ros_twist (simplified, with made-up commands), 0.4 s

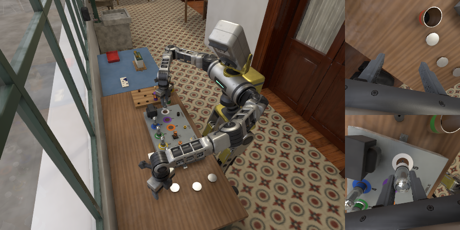R 359 -231 145, 0 0 -100, -89 -46 0, 27. L 592 362 193, 0 0 -100, -90 -44 0, 68. Base. Camera 697 768 1020, -27 -68 -69, -92 38 -2

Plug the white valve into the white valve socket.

right_twist: {linear: {x: 0.001, y: -0.004, z: -0.033}, angular: {x: 0.00, y: 0.00, z: 0.00}}
right_gripper: {position: 0.000}
left_twist: {linear: {x: 0.000, y: 0.000, z: 0.000}, angular: {x: 0.00, y: 0.00, z: 0.00}}
left_gripper: {position: 0.068}
cmd_vel: {linear: {x: 0.000, y: 0.000}, angular: {z: 0.000}}
